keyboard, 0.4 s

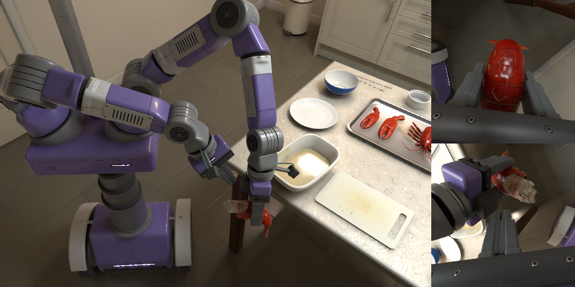R 36 672 522, 49 87 1, -78 44 -44, 1. L 107 782 484, -5 94 -33, -3 -33 -94, 53. Camera 930, 0 72 69, 100 0 0

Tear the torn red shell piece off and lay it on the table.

R> d25 f19 w36 i14 e16 j6 x1 L> d71 f2 w37 i5 q7 l5 x9
